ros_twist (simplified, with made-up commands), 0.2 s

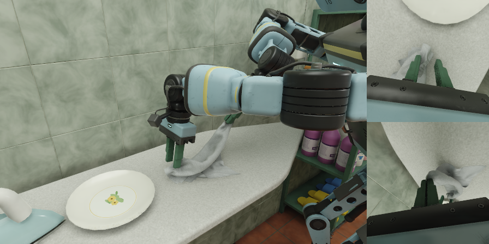R 496 104 1005, 54 -10 -84, -55 71 -44, 2. L 648 243 927, 13 13 -98, 71 -70 0, 30. Camera 504 785 1287, 18 -90 -40, -98 -19 -3

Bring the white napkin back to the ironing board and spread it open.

right_twist: {linear: {x: -0.060, y: -0.061, z: -0.021}, angular: {x: 0.00, y: -0.04, z: 0.05}}
right_gripper: {position: 0.000}
left_twist: {linear: {x: -0.036, y: -0.005, z: 0.119}, angular: {x: -0.04, y: -0.03, z: 0.35}}
left_gripper: {position: 0.030}
